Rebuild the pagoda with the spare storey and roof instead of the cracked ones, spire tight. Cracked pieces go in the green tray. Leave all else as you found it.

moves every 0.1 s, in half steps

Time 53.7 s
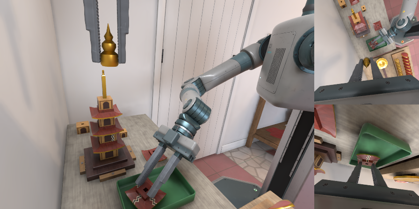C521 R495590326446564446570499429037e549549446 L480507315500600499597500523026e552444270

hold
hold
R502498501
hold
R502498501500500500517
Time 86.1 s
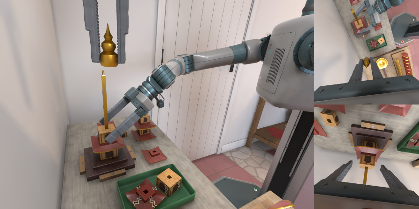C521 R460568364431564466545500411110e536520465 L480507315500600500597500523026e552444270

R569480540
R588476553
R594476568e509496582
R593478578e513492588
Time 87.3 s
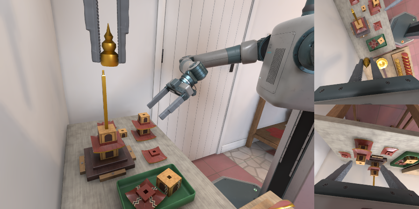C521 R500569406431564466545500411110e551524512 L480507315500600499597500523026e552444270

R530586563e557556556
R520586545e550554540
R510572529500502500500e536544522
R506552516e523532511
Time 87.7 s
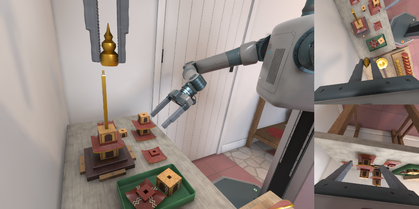C521 R503583414431564466544500410110e560534520 L480507315500600499597500523026e552444270

R503528508e512518503
R503512504
hold
hold
R500500500
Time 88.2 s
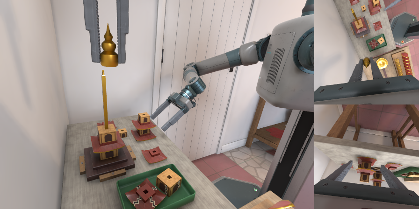C521 R503586414431564466544500410110e562536521 L480507315500600499597500523026e552444270

R487506494
R473514487
R459522478
R450528474
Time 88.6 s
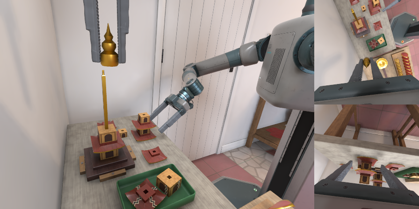C521 R499588412431564466544500410110e561537518 L480507315500600499597500523026e552444270

R447532472e479508461
R446532474
R453526477
R464520483
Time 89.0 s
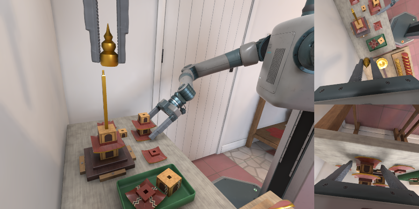C521 R489594408431564466544500410110e557539512 L480507315500600499597500523026e552444270

R478512490
R491504496500502500500
hold
hold
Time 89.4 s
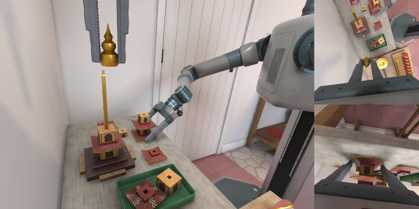C521 R486596406431564467544500410110e556540509 L480507315500600499597500523026e552444270

hold
R502498501500500500460
R502498501500500500460
R502498501499500502460
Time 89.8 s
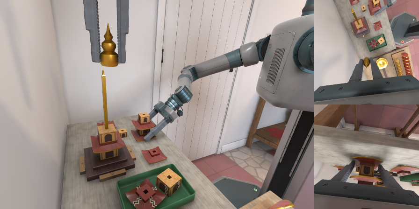C521 R486596406431565467543500410091e556540509 L480507315500600499597500523026e552444270

R502498501499500502490
R504498502500500500490
R504498502500500500490
hold
R502498501
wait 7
R500498500
hold
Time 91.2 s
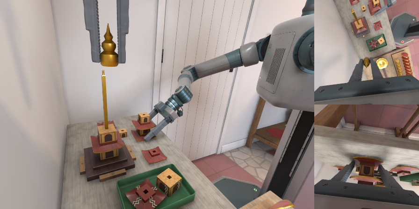C521 R486596406431564467543500410091e556540509 L480507315500600499597500523026e552444270

hold
hold
R502480501
R500460500e488472503
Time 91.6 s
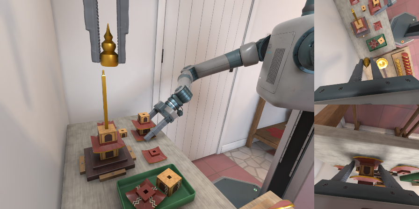C521 R486594406431564467543500410091e556540509 L480507315500600499597500523026e552444270

R497426492e475450501
R494400484e466434492
R490380475e460424485
R489370472e459416483
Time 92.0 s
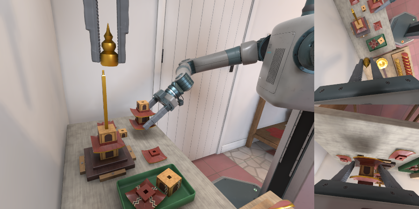C521 R484577403431564467543500410091e551529508 L480507315500600499597500523026e552444270

R487370472e460414476
R488368470e464416474
R486370469e467412473
R486370469500498500500e471410473
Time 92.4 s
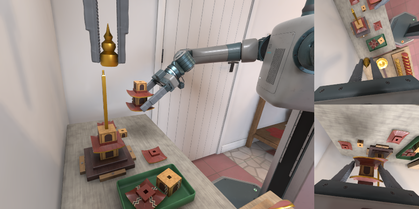C521 R482555398431564467543500410091e544514504 L480507315500600499597500523026e552444270

R486370469e475412470
R485370466e478414467
R481372462499500502500e479416456
R476374457e481416451 Le496498503
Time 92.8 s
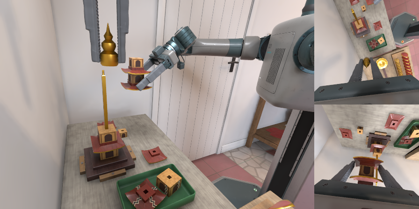C521 R478532391431564466544500410091e540498498 L480507315500600499597500523026e552444270

R472380449e481422438
R465390439e483428430
R455404427
R445420416
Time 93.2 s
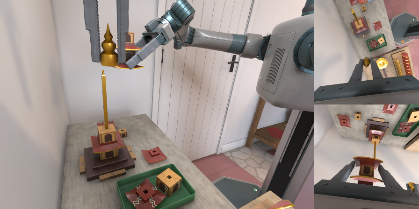C521 R471514380432565467544500410091e537484486 L480507315500600499597500523026e552444270

R442450412499498502500
R443474415
R452494433
R465502452
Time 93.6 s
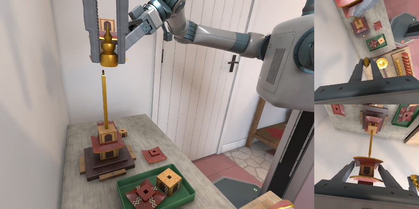C521 R461510365432565466545500411091e534481469 L480507315500600499597500523026e552444270

R482502473e498502463
hold
hold
R503498504
hold
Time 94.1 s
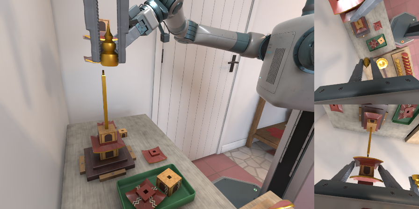C521 R459510363431564466545500411091e534481465 L480507315500600499597500523026e552444270

hold
hold
hold
R505496503
hold
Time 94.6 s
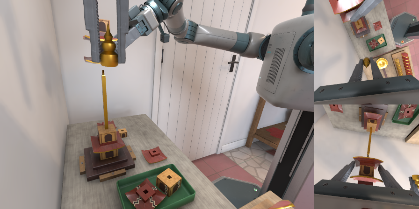C521 R459510363431564466545500411091e534481465 L480507315500600499597500523026e552444270

hold
hold
R504512502
R504526502
R504538502
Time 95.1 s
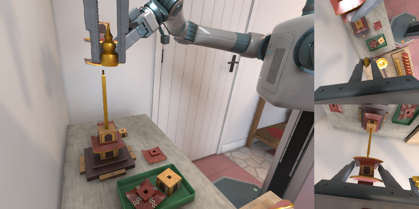C521 R459513363431564466545500411091e534482465 L480507315500600499597500523026e552444270

R504540502
R504540502
R504542502
R504554502
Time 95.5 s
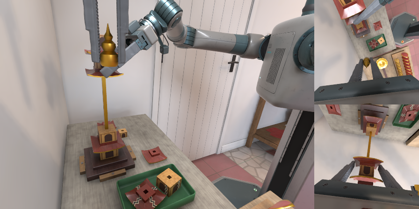C521 R459520363431564466545500411091e533488466 L480507315500600499597500523026e552444270

R504568502e498544499
R505582503e500550500
R505584503e500550500
R505586503e502556501
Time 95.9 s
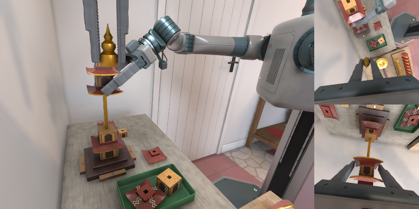C521 R459534363431564466545500411091e533496467 L480507315500600499597500523026e552444270

R505586503e503560495
R505588503e504560495
R505586503e505558494
R505586503e505554494
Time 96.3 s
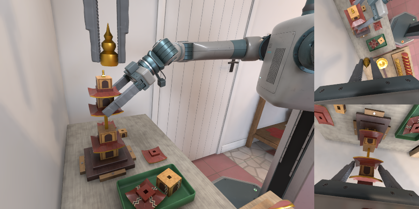C521 R459550363431564466545500411091e534506467 L480507315500600499597500523026e552444270

R505580503
R505564503
R505546503
R505524503
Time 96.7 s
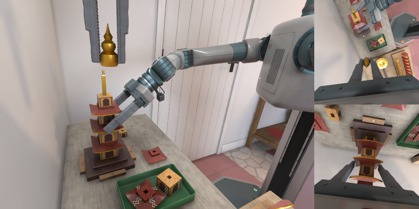C521 R459562363431564466545500411091e535514466 L480507315500600499597500523026e552444270

R505510503
hold
hold
R504496502500500500500
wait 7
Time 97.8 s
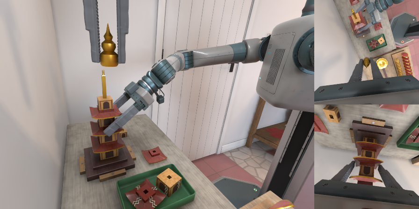C521 R459564363431564466545500411091e535515466 L480507315500600499597500523026e552444270

R504496502500500500519
hold
hold
R514496509
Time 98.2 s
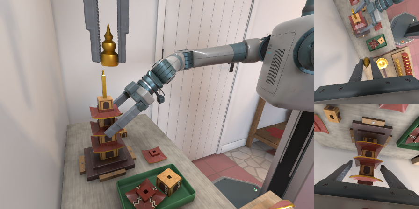C521 R459563363431564466545500411110e535515466 L480507315500600499597500523026e552444270

R535492519
R561484540
R581478563
R576484590e513496597
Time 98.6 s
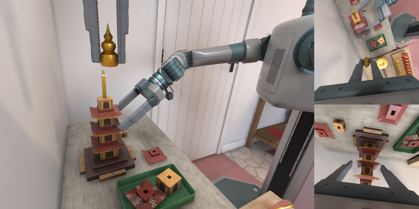C521 R469561370431564465545500411110e536515474 L480507315500600500597500523026e552444270

R555496611e520498610
R519512627501502498500e527498615
R490524631501502498460
R467534628501502498460
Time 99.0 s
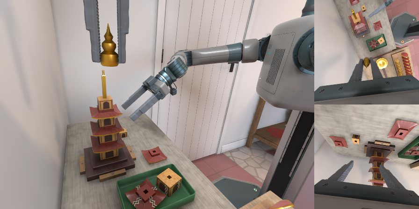C521 R472563392431564466544500410086e540515494 L480507315500600499597500523026e552444270

R453538621500500500460
R442540616500500500500e533506574
R431542611e528502558
R427544600500502500500e522502542
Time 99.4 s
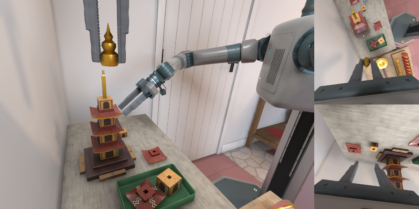C521 R461571412431564466544500410062e547517509 L480507315500600499597500523026e552444270

R425544591e515504525
R434538573
R448528553
R469516532
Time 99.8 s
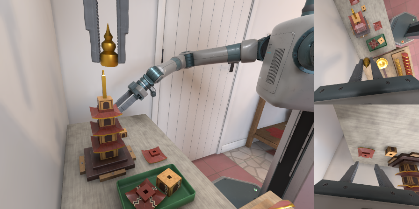C521 R450578424431564467544500410062e549517512 L480507315500600499597500523026e552444270

R488506516
hold
R501498503
hold
hold
